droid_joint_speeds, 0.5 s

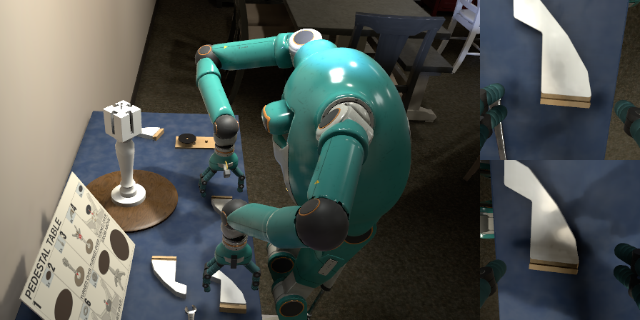R joints 83 39 -93 122 63 -75 97, 296 -61 78, 1 -1 -100, 99 15 1, 104, tips 0 -61 146, 12 59 147, -12 60 147. L joints 55 89 -79 132 -118 60 -118, 285 332 76, 0 1 -100, -100 4 0, 104, tips 0 61 145, 12 -60 146, -12 -59 147. Torso joints 461. Base. Camera 382 1198 1059, -9 -82 -56, -100 6 7

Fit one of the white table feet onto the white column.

[-0.11, -0.06, -0.11, -0.11, -0.16, 0.09, 0.01, 0.42, 0.000, 0.027, 0.000, 0.000, -0.038, 0.000, 0.000, -0.038, 0.000, -0.11, -0.17, -0.05, -0.10, -0.21, -0.03, 0.10, 0.43, 0.000, -0.029, 0.000, 0.000, 0.041, 0.000, 0.000, 0.037, 0.000, 0.000, 0.000, 0.000, 0.000]
